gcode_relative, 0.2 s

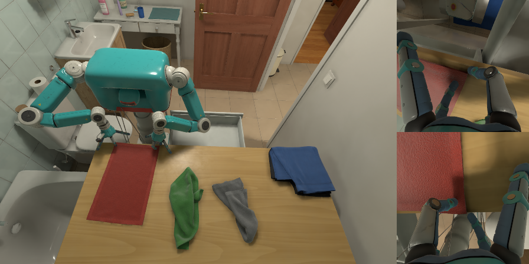R 289 -108 859, 24 18 -96, -76 -58 -29, 30, tips 0 -22 123, 97 0 108, 0 22 122, -96 0 109. L 294 158 858, 19 -12 -97, -82 52 -23, 29, tips 0 21 123, 96 0 109, 0 -21 123, -94 0 111. Base. Camera 883 376 1881, -57 2 -82, -3 100 4

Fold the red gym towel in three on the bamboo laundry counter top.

T1 G91 G1 X0.0 Y0.0 Z0.0 A0.0 B0.0 C0.0 S29.3
T2 G91 G1 X0.0 Y0.0 Z0.0 A0.0 B0.0 C0.0 S28.5
T2 M100 (ring) -1.0 0.0 -0.9
